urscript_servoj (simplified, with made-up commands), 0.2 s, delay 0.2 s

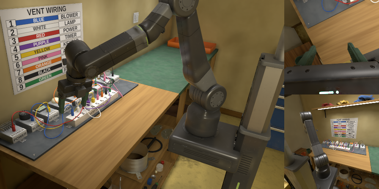R joints -52 36 79 -18 61 82, 489 360 243, 26 -10 -96, -36 -93 0, 80. Torso joints 503. Base. Camera -54 988 695, 35 -83 -43, -90 -42 7
servoj([-0.9155, 0.6335, 1.3766, -0.3061, 1.0677, 1.4270])
rq_move(69)
set_torso([0.503])
set_base([0.000, 0.000, 0.0000])

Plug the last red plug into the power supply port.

servoj([-0.9281, 0.6193, 1.3887, -0.2903, 1.0886, 1.4523])
set_base([0.000, 0.000, 0.0004])
